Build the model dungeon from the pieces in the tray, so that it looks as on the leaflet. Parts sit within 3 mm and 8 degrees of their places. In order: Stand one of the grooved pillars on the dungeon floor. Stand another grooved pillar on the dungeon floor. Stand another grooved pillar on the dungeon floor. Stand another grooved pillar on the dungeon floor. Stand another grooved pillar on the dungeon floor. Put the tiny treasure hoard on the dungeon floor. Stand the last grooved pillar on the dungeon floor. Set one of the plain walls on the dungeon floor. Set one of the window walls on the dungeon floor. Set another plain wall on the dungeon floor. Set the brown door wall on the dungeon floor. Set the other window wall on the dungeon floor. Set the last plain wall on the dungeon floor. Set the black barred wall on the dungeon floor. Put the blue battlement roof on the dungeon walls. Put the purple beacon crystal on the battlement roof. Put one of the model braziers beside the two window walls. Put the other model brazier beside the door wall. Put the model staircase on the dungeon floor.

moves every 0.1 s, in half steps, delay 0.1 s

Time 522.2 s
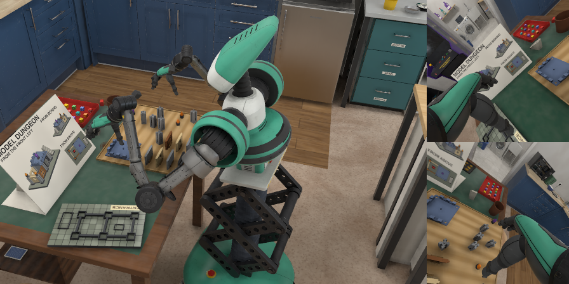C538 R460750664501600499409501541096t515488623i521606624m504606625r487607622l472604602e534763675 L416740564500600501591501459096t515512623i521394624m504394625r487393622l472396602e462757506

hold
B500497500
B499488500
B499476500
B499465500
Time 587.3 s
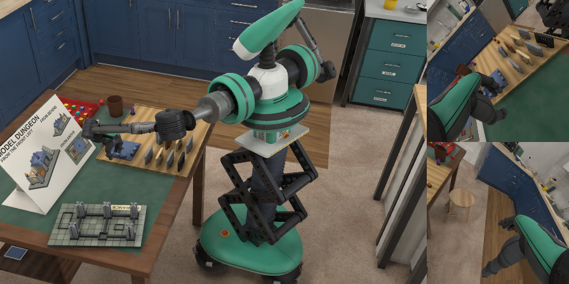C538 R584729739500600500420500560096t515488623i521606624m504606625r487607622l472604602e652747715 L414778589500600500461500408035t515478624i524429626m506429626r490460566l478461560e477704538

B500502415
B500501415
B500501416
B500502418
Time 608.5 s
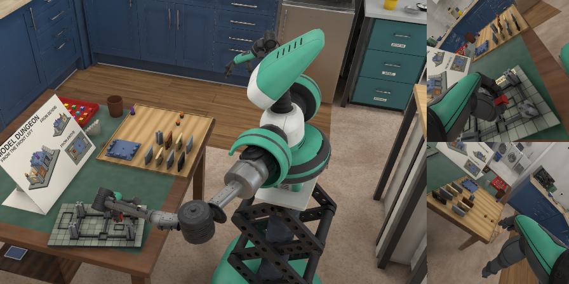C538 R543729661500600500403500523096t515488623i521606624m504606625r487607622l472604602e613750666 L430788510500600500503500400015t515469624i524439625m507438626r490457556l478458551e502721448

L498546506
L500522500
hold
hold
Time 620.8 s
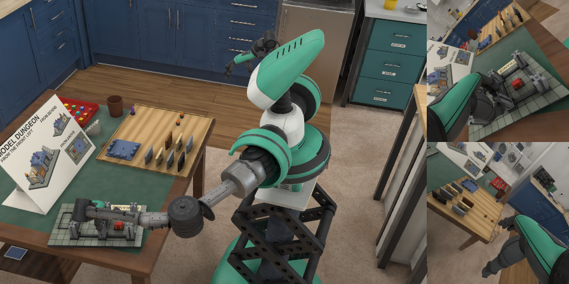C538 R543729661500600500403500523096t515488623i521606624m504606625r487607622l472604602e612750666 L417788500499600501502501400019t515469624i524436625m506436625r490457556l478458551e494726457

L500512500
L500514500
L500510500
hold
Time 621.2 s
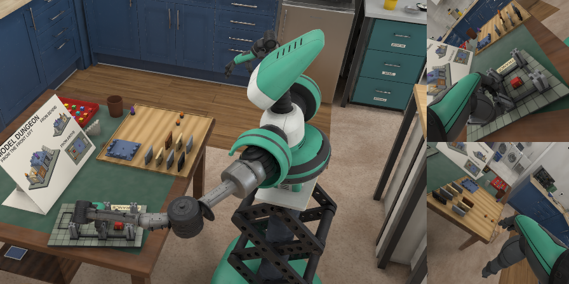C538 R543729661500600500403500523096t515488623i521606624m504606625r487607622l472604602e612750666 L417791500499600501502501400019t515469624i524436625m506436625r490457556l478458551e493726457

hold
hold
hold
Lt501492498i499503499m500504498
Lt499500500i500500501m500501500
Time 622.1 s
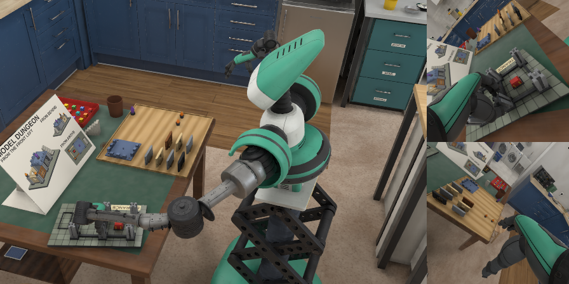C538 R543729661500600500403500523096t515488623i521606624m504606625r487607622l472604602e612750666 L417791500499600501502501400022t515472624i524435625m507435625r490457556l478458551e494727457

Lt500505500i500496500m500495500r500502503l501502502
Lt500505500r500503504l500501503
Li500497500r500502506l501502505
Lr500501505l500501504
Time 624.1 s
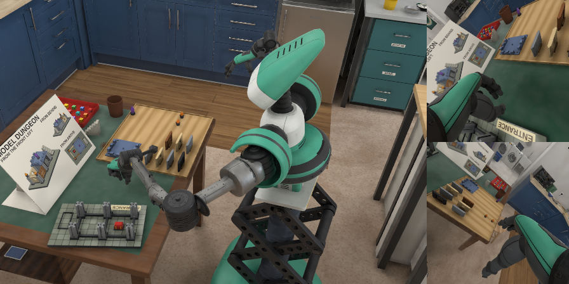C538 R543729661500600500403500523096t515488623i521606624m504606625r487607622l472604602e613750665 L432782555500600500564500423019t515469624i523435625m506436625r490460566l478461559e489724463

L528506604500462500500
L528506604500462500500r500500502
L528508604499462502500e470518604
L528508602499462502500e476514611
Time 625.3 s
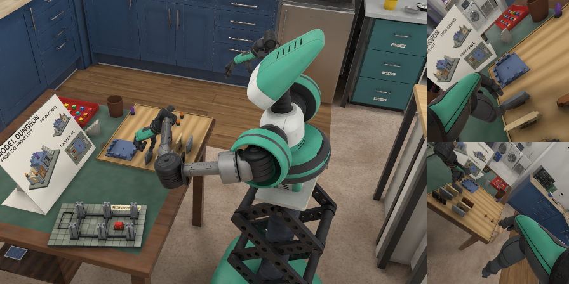C538 R543729661500600500403500523096t515488623i521606624m504606625r487607622l472604602e612750666 L445787606500600500597500475021t515471624i523435626m506435625r490460566l478461560e479734514

L505510515
L509522529502500501500t500498500i500504499m500502500
L508532524i500503499m500501500
L502532511t500493499i500505499m500503499r500500498l501499498
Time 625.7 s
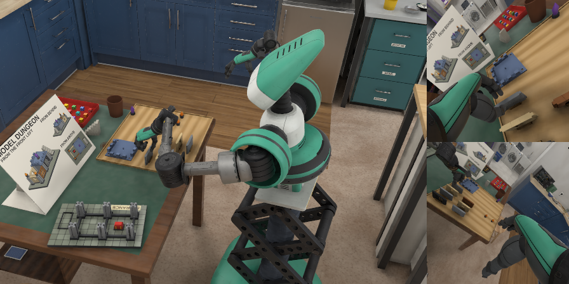C538 R543729661500600500403500523096t515488623i521606624m504606625r487607622l472604602e612750666 L446789609500600500597500475020t515471624i523436626m506435625r490460566l478461560e479735517

L499520502t500498500i500501500m500503500r500500499l501500500
Lt500496499i500501500m500503499l501500500
Lt500501501i500499501m500501501r500500501l500500501
L502500501t500499500i500501500m500501500
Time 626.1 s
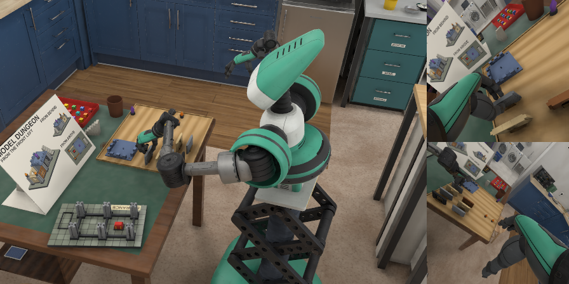C538 R543729661500600500403500523096t515488623i521606624m504606625r487607622l472604602e612750666 L446793610500600500597501475012t515466624i523440625m506439625r490460565l479461559e480737518

Lt500494498i500504499m500503499r500500498l500500498
Lt500497500i500505500m500504500r500500501l501500500
Lm500504501r500500501l500500501
Li500499500m500499500r500500501l500500501
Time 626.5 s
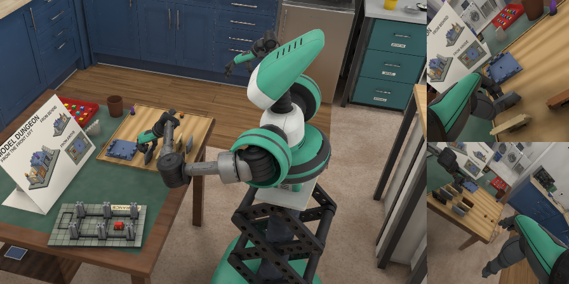C538 R543729661500600500403500523096t515488623i521606624m504606625r487607622l472604602e612750666 L447794610499600500597501475008t515464623i524442625m506441625r490460565l479461558e480737518

Lt501492497i499502498m500501498r500500498l500500498
Lt502485494i499504497m499504496r500500497
Li499506497m499506497r500500497l501500497
Li499508498m499507498r500500497l501499497
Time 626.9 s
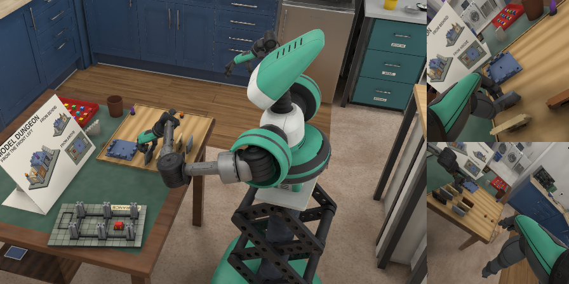C538 R543729661500600500403500523096t515488623i521606624m504606625r487607622l472604602e612750666 L447794610499600500597501475006t515462623i523442625m506441624r490460564l479461558e480737518

Lm500507498r500500497
Lr500500497l500500498
Lr500500497l500500498
hold
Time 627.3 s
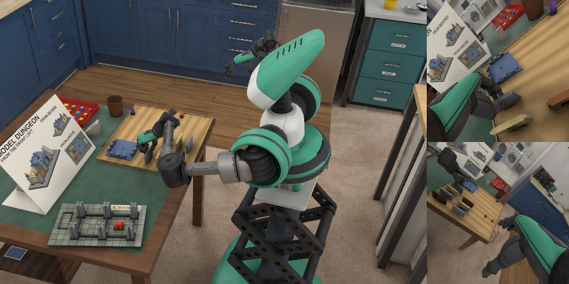C538 R543729661500600500403500523096t515488623i521606624m504606625r487607622l472604602e612750666 L447794610499600500597501475006t515463623i524443625m506442624r490460561l479460555e480737518

L501496498r500499497l500499498
L500480496
L493464489
L481456465500498500500r499499499l500499499e488476468
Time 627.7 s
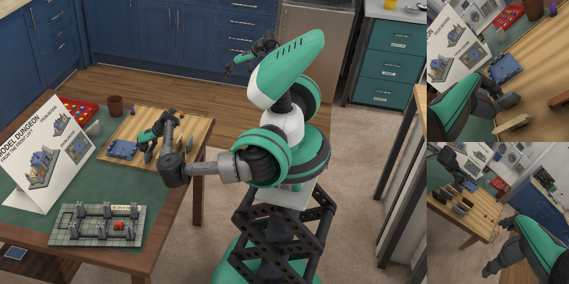C538 R543729661500600500403500523096t515488623i521606624m504606625r487607622l472604602e612750666 L447791610499600501597501475006t515463623i524443625m506442624r490459558l479459552e480737517

L467458441501496498500e486476446
L455466419501494498500e488480429
L450478409498492499500r500499499l500499499e494488425
L447480406500492500500e499486423
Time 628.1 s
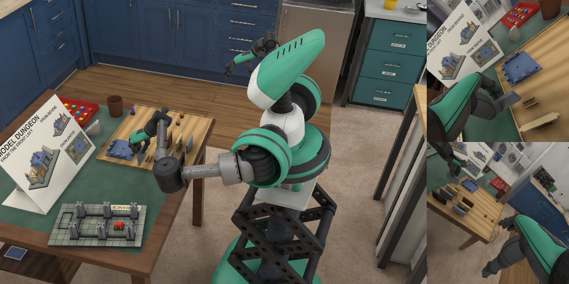C538 R543729661500600500403500523096t515488623i521606624m504606625r487607622l472604602e613750665 L439784596500600501598500478005t516463623i524443625m506442624r490459557l478458552e478732507

L447482406500494500500e503486424
L447482406500494500500e506486427
L447482406498492499500e508486433
L449482407498492499500e511484436
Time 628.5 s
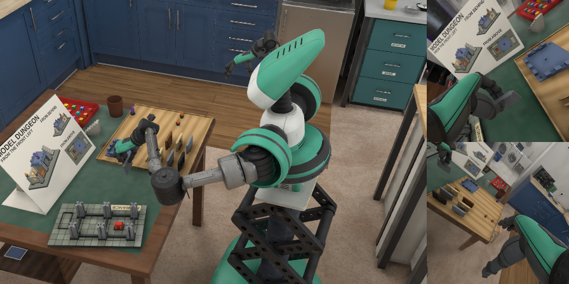C538 R543729661500600500403500523096t515488623i521606624m504606625r487607622l472604602e613750665 L428780576499600501599501483005t516463623i524443625m506442624r490458556l478458551e478729491

L449482407500492500500
L447482406500492500500
L448482404501492498500
L448482404500494500500
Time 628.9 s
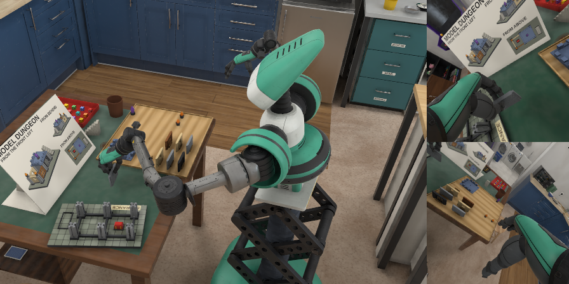C538 R543729661500600500403500523096t515488623i521606624m504606625r487607622l472604602e612750666 L417776557500600500599500489005t516463623i524443625m506442624r490458556l478458551e481727478

L449482407500494500500
L449482407500492500500e516482463
L449482407500492500500e517482466
L447480406500492500500e514486473
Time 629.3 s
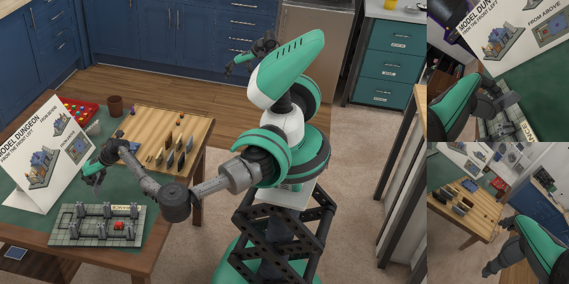C538 R543729661500600500403500523096t515488623i521606624m504606625r487607622l472604602e612750666 L406773537500600500600500494005t516463623i524443625m506442624r490458556l478458551e485724469

L449482408500492500500e512490479
L452484412t500488496r500499500
L456492422499494502500
L471508447
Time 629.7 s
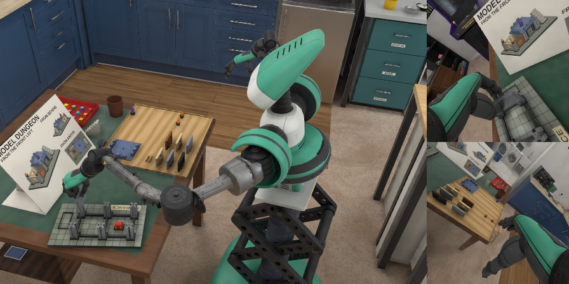C538 R543729661500600500403500523096t515488623i521606624m504606625r487607622l472604602e612750666 L395769517500600500600500499006t515463623i524443625m506442625r490457556l478458551e487722464

L486522474t501486495i499508497
L495518490
hold
hold
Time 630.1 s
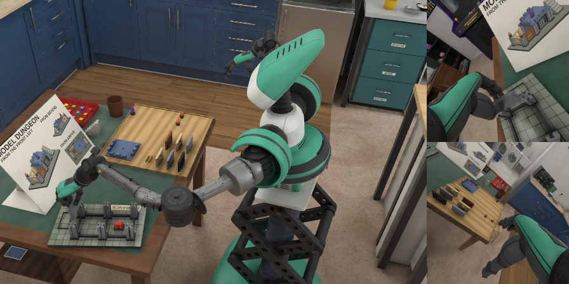C538 R543729661500600500403500523096t515488623i521606624m504606625r487607622l472604602e613750666 L392773512500600500600500500005t515463623i524443625m506442625r490457556l478458551e488722464

hold
L501502503499498502500
L502506505500496506500
L502508505499496508500
L503508503500496506500
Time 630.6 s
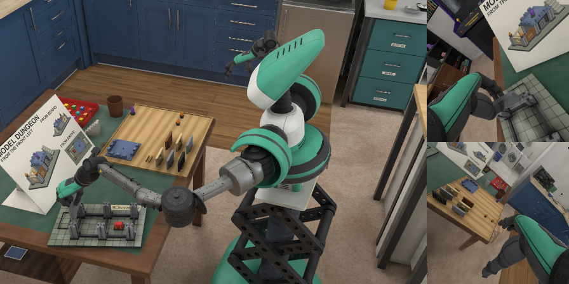C538 R543729661500600500403500523096t515488623i521606624m504606625r487607622l472604602e613750666 L392773512498600500600502502005t515463623i524443625m506442625r490457556l478458551e488723463

L502510501500496504500
L500512500500498504500
L500512500
L500510500
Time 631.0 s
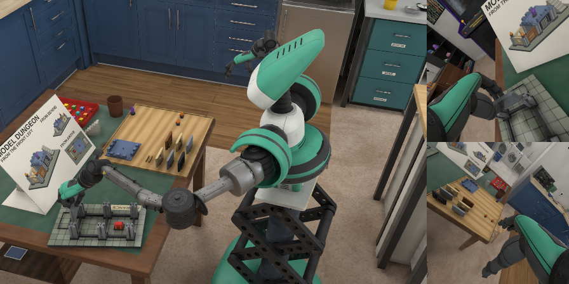C538 R543729661500600500403500523096t515488623i521606624m504606625r487607622l472604602e613750666 L392776513494600500600506504005t515463623i524443625m506442625r490457556l478458551e489724463

L500510500
L500510500
L500506500
hold
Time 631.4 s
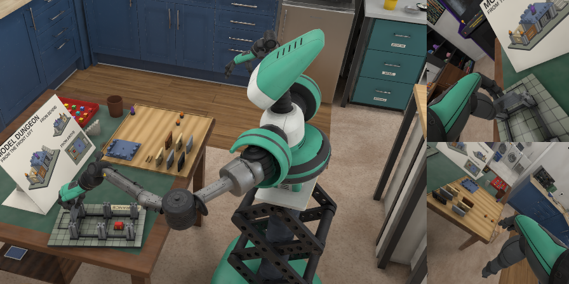C538 R543729661500600500403500523096t515488623i521606624m504606625r487607622l472604602e613750666 L392778513493600500600507504005t515463623i524443625m506442625r490457556l478458551e489724463

hold
L502512501
L500526500
L500536500
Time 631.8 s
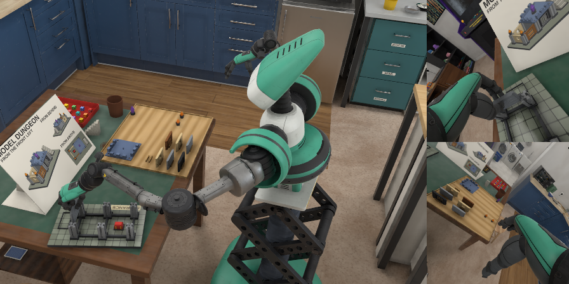C538 R543729661500600500403500523096t515488623i521606624m504606625r487607622l472604602e612750666 L392779513493600500600507504005t515463623i524443625m506442625r490457556l478458551e489725463

L500536500
L500532500
L500524500
L500518500t502486495i498508497m500507497
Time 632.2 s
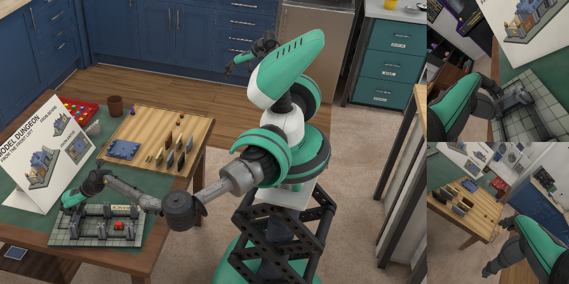C538 R543729661500600500403500523096t515488623i521606624m504606625r487607622l472604602e612750666 L392787513493600500600507504005t515463623i524443625m506442625r490457556l478458551e489727464

L500514500t502490497i498506498m500505498
L500508500t501496499i499502499m500502499
Lt500501500i500499500m500499500
Lt500501500m500498500
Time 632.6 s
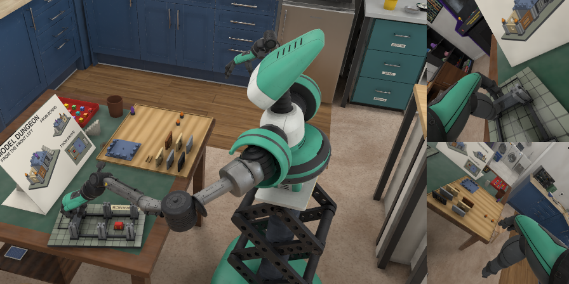C538 R543729661500600500403500523096t515488623i521606624m504606625r487607622l472604602e612750666 L392790513493600500600507504006t515463623i523443625m507442625r490457556l478458551e489728464

Lt500502500i501498500m500498500
Lt500502500i501498500m500497500
Lt500503500i500497500
L500498500t500502500i500497500
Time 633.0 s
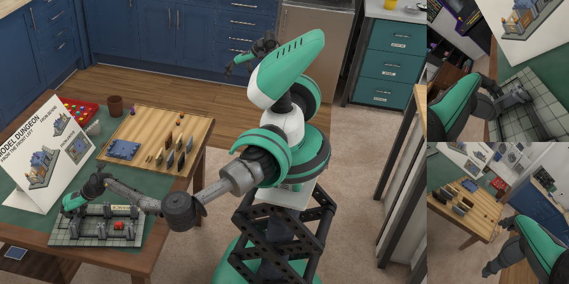C538 R543729661500600500403500523096t515488623i521606624m504606625r487607622l472604602e613750666 L392790513493600500600507504011t515466624i524441625m507439625r490457556l478458551e489728464

Lt500502500i500497500m500498500r500502504l500500503
Lt500502500i500498500r500501504l500501504
L500496500t500502501r500502507l501503506
L502480501l500502503
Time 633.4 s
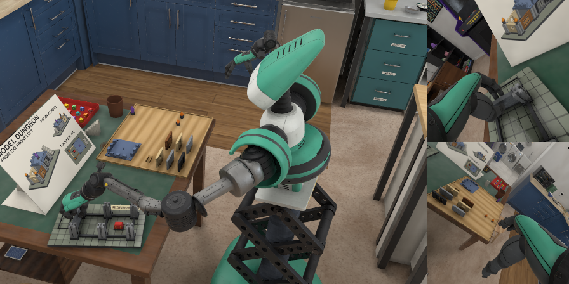C538 R543729661500600500403500523096t515488623i521606624m504606625r487607622l472604602e613750666 L392790513493600500600507504016t515468623i524437625m507437625r490459559l478458553e489728464

L504462506r500501505l500500502e500482496
L515444523498502499500r500500502l500500502
L532440542499504497500t500501500i499498500m500499500r500500502
L547458562499506497500
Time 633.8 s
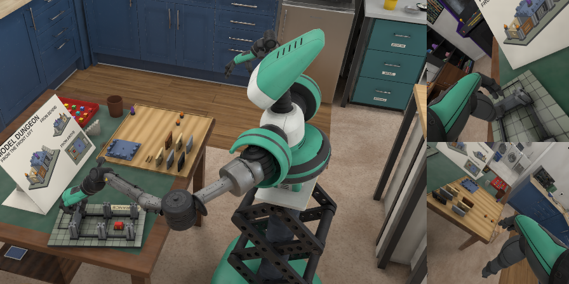C538 R543729661500600500403500523096t515488623i521606624m504606625r487607622l472604602e613750665 L393783515493600499600507504018t515470624i524437625m507436625r490460565l478460557e489725463

L558482579499508497500l501500501
L564502588499508497500
L564508588501508498500l501501501e489506517
L562510587501508498500l500501501e485504524
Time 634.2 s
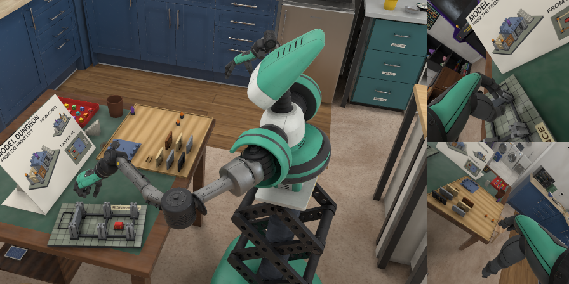C538 R543729661500600500403500523096t515488623i521606624m504606625r487607622l472604602e613750665 L405778530494600499600506499021t515471624i523435625m507436625r490460566l479460559e488725464

L562510587499508497500
L563510589499510497500
L564510588499510497500
L564510588501508498500
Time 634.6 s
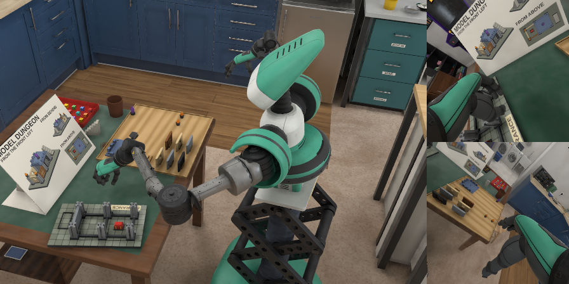C538 R543729661500600500403500523096t515488623i521606624m504606625r487607622l472604602e612750666 L418780549496600499600504493020t515471624i523435625m507436625r490460566l479461560e485727470

L564512588501508496500e482512549
L564510588500508496500e482510555
L564508588499508497500e484512560
L564510588501510498500e487514563
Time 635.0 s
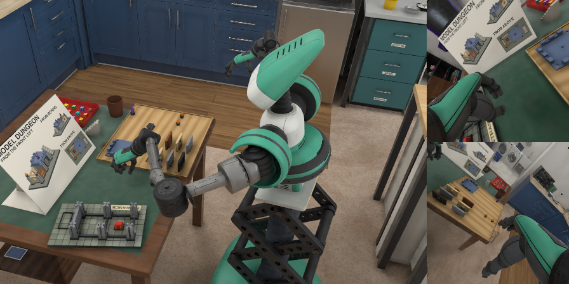C538 R543729661500600500403500523096t515488623i521606624m504606625r487607622l472604602e612750666 L432782567498600500599502487020t515471624i523435625m507436625r490460566l479461560e481730481

L564510588501510498500e488514566
L564510586499508497500e491514571
L562510585499508497500e494514573
L559508582501508498500e500512570
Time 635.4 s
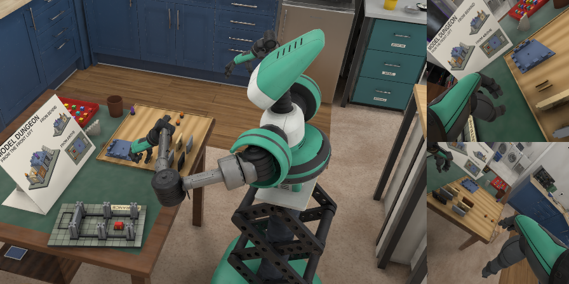C538 R543729661500600500403500523096t515488623i521606624m504606625r487607622l472604602e613750666 L445784586499600499598501480020t515471624i523435625m507436625r490460566l479461560e478733495

L554510573501508498500e504512565
L540512553e505510549
L526514533
L512510515502502501500
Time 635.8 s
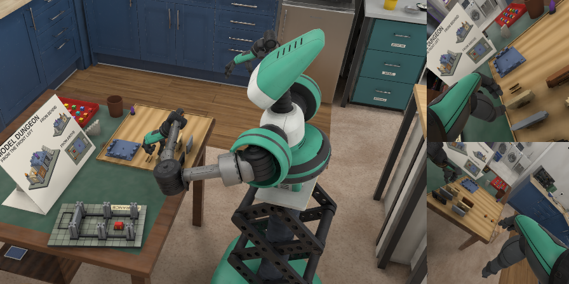C538 R543729661500600500403500523096t515488623i521606624m504606625r487607622l472604602e613750665 L456786601500600499597500475020t515471624i523435625m507436625r490460566l479461560e479735508

hold
hold
hold
L503506514
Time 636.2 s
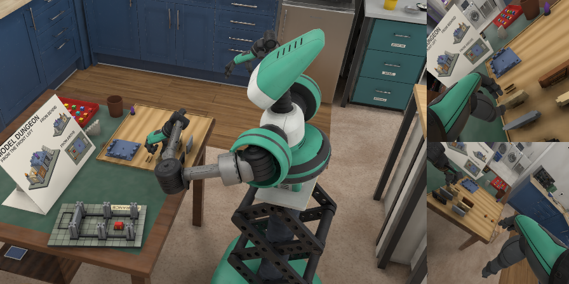C538 R543729661500600500403500523096t515488623i521606624m504606625r487607622l472604602e613750665 L458788603500600500597500474020t515471624i523435625m507436625r490460566l479461560e479736510

L505516525t500497500i500501500m500502500
L507526522i500504500m500504500
L504528512
L502518505i500499500m499500500
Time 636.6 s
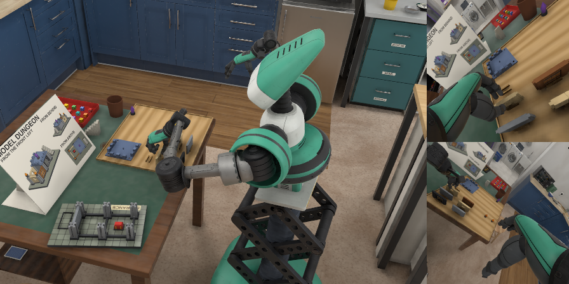C538 R543729661500600500403500523096t515488623i521606624m504606625r487607622l472604602e613750665 L459791606500600500597500475017t515469624i523436625m507437625r490460566l479461560e480738513

L500506500t501493498i500501499m499502499r500500499l500500499
Lt500498499i501500500m500501500r499500500l501500500
Lt501494498i500504499m500503499r500500498l500500499
L500500500t500499501i500502501m500503501r500500501l500500501
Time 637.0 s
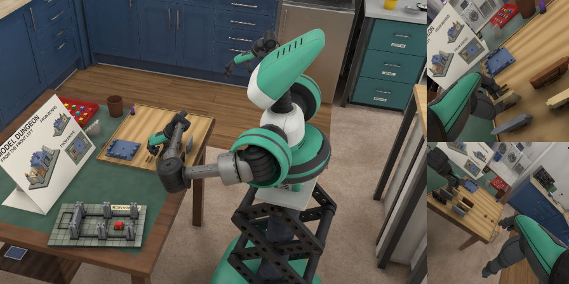C538 R543729661500600500403500523096t515488623i521606624m504606625r487607622l472604602e613750665 L459793607500600500597500474010t515464623i523438625m506440624r490460566l479461559e480739514

Li500503501m500503501
Lt500505501m500498501r500500501
Li500505500
Li500506500
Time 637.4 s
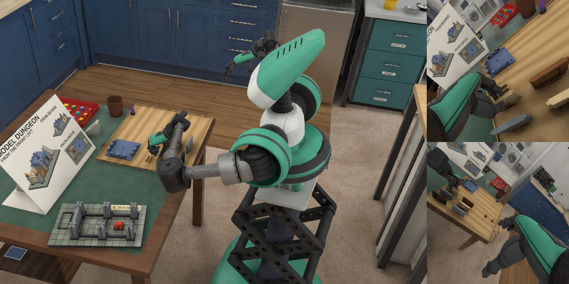C538 R543729661500600500403500523096t515488623i521606624m504606625r487607622l472604602e613750665 L459793607500600500597500474009t515465624i524441626m506441626r490460566l478461560e480739514

Li500506500
Lt500499500i500505500m500501500
Lt500492498i499503498m500504498r500500499l501500499
Lt501485496i498505497m500507497r500500497l501500497
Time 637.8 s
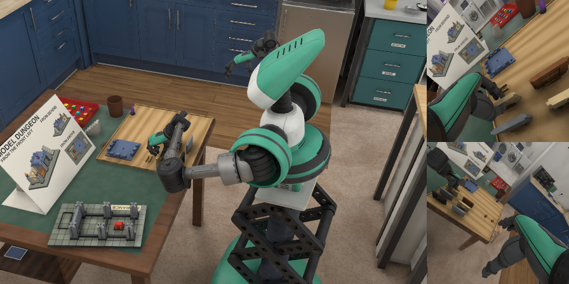C538 R543729661500600500403500523096t515488623i521606624m504606625r487607622l472604602e613750665 L459793607500600500597500474012t515469624i524446626m506439626r490460566l478461560e480739514

Lt502481494i498507496m500508497
Lt502485495i498509496r500500497l501500497
Li498511496r500500497l501500497
Lm499505498r500500497
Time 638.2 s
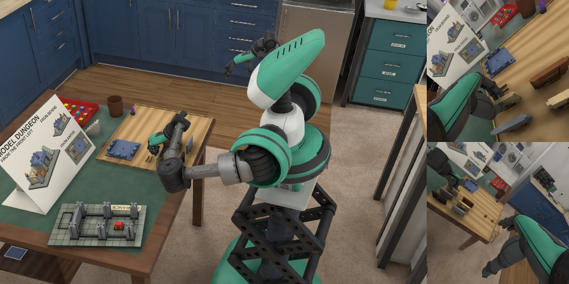C538 R543729661500600500403500523096t515488623i521606624m504606625r487607622l472604602e613750665 L459793607500600500597500475006t515464624i524445626m507443624r490460563l479461557e480739514

Lr500500497l500500498
L500496500r500500497l500500498
L501480498
L499460491500502500500r500499498l500499498
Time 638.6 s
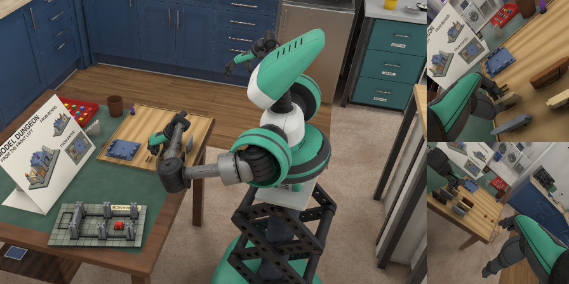C538 R543729661500600500403500523096t515488623i521606624m504606625r487607622l472604602e613750665 L459793607500600500597500475005t515465624i525445626m506444624r490460560l479461554e480739514

L493440472500510500500e486470463
L487432448500520500500e482464434
L478446421500528500500t503485495m500506497r500499499l500499499e488468400
L472468402499534497500e502476379
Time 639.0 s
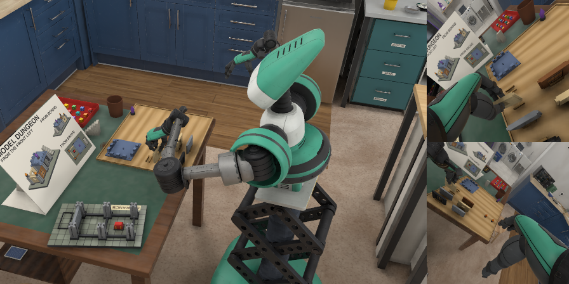C538 R543729661500600500403500523096t515488623i521606624m504606625r487607622l472604602e613750666 L457782601499600500595501468005t515465624i524446626m506443624r490459558l479460552e478733507

L469478395499536497500e515476367
L471482393501538498500r499499499l500499499e526474371
L473484394501538498500e536474379
L471482393500538500500e545472389
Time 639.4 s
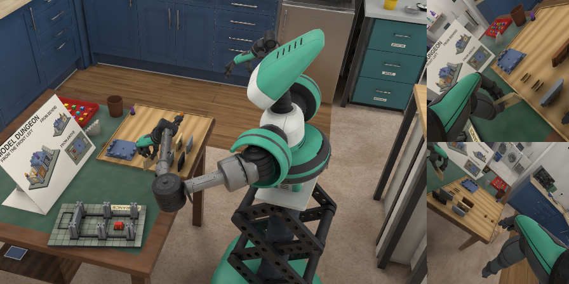C538 R543729661500600500403500523096t515488623i521606624m504606625r487607622l472604602e612750666 L452777580500600500583500445005t515465624i524446626m506444624r490459557l478459551e481728481

L471484393500538500500e552470400
L471484393501538498500
L471484393501538498500
L471486393501538498500
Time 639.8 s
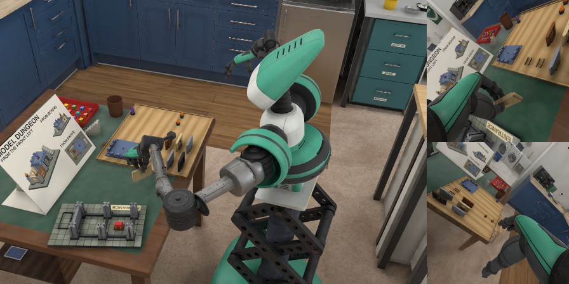C538 R543729661500600500403500523096t515488623i521606624m504606625r487607622l472604602e612750666 L446773558500600500565500424005t515465624i524446626m506444624r490458556l478458551e491722459

L471484395500538500500
L471482395500538500500
L471482395500538500500
L473484394499540497500
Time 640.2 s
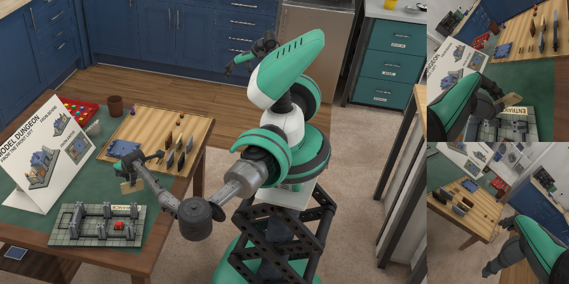C538 R543729661500600500403500523096t515488623i521606624m504606625r487607622l472604602e612750666 L439770536499600500542501409005t515465624i524446626m506444624r490458556l478458551e502718448

L472484396499540497500
L472486398500538500500
L472496402500536500500
L477508413500532500500
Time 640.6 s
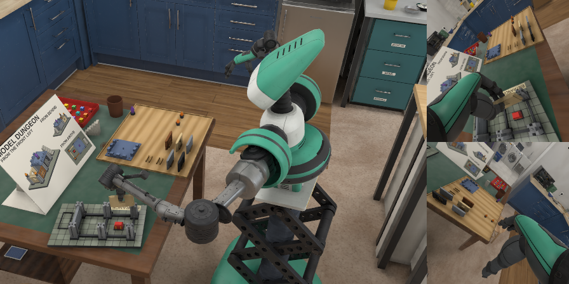C538 R543729661500600500403500523096t515488623i521606624m504606625r487607622l472604602e612750666 L433767513499600500516500401005t515465624i524446626m506444624r490458556l478458551e505716445

L487522444498522499500
L494532476
L498524495
hold
